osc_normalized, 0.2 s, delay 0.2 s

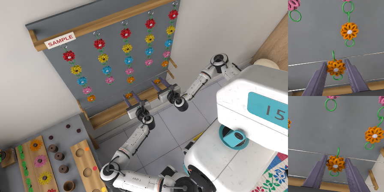R 556 -145 194, 90 -22 -38, -24 -97 0, 45. L 602 48 193, 90 -23 -37, -25 -97 0, 45. Base. Camera 144 354 1190, 34 -33 -88, -69 -73 0

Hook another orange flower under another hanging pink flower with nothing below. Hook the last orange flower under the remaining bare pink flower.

[0.042, 0.056, 0.165, 0.000, 0.000, 0.000, 0.33, 0.065, 0.136, 0.162, 0.000, 0.000, 0.000, 0.33, 0.000, 0.000, 0.000]
